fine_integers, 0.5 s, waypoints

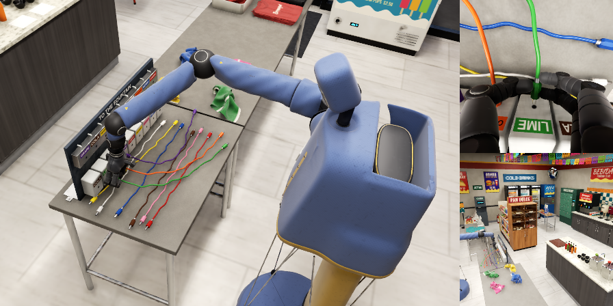R 916 -17 52, 8 0 -100, 0 100 0, 8, tips 0 -16 158, 15 13 159, -15 16 160. Base. Camera 150 1082 1547, 16 -69 -71, -95 -30 8
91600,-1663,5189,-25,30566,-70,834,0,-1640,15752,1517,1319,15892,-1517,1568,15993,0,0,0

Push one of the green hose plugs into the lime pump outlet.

92538,-1607,5290,-31,30564,-79,0,0,658,14145,1517,-555,14828,-1517,-620,14771,-61,53,8
